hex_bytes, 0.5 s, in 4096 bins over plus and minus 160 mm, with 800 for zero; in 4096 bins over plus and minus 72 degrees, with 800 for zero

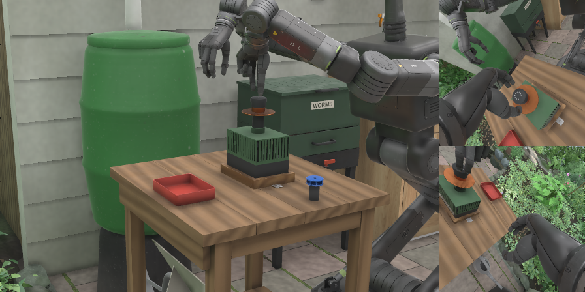R -4 267 1857, 0 100 0, -58 0 -81, 48, tips 15 16 125, 24 78 126, 6 78 125, -10 40 66, -22 39 59. L 105 272 1607, 1 100 0, 10 0 -99, 56, tips 15 -12 125, 24 -83 125, 7 -83 125, -10 -40 66, -21 -39 60. Base. Camera 519, 0 26 97, 100 -1 0

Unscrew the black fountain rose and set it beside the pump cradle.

80080080080080080080E8008008008008008008008008008008008008008008007F87FE8277FE7FC80769F800800800800800800800800800800800800800800800800800800
